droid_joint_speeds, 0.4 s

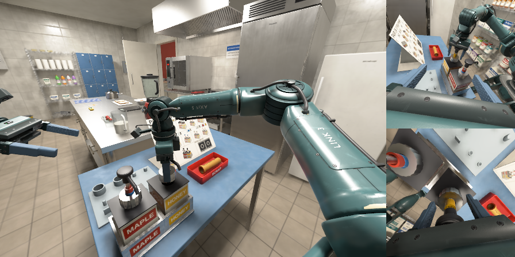R joints 118 29 -113 89 -66 83 -19, 493 -137 194, 0 0 -100, 96 -29 1, 73. L joints 89 31 -65 50 140 -91 -70, 573 118 323, -16 -91 -37, -99 17 0, 110. Torso joints 331. Base. Camera 112 -42 497, 83 -42 -38, -45 -89 0

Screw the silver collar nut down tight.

[-0.04, 0.00, -0.01, 0.02, -0.04, -0.04, -0.05, 0.34, 0.00, -0.01, 0.00, -0.01, 0.00, 0.00, 0.00, 0.00, 0.000, 0.000, 0.000, 0.000]
